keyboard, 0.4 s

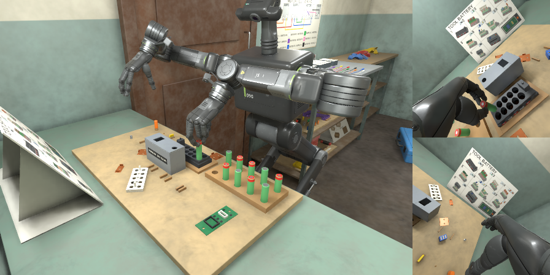R -253 257 960, 0 100 0, -74 0 -68, 96, tips 15 -12 123, 21 106 124, 4 106 125, -13 107 122, -28 104 102. L -24 355 718, -1 100 0, 82 1 57, 11, tips 15 -34 124, 24 -60 125, 6 -59 125, -10 -43 56, -22 -42 51. Base. Camera 468, 0 43 90, 100 1 0

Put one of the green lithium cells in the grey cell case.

L> f10 x11 thumb 0 -2 0
